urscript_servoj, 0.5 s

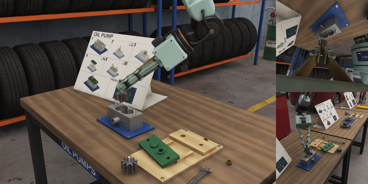R joints 7 55 92 33 78 22, 708 94 147, -50 60 -62, -76 -65 0, 11. Torso joints 163. Base. Camera 142 -657 467, 60 72 -34, 77 -64 -1
servoj([0.1267, 0.9616, 1.5974, 0.5718, 1.3650, 0.3875])
rq_move(239)
set_torso([0.163])
set_base([0.000, 0.000, 0.0000])

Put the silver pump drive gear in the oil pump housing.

servoj([0.1140, 0.9656, 1.5940, 0.5479, 1.3497, 0.3840])
rq_move(255)
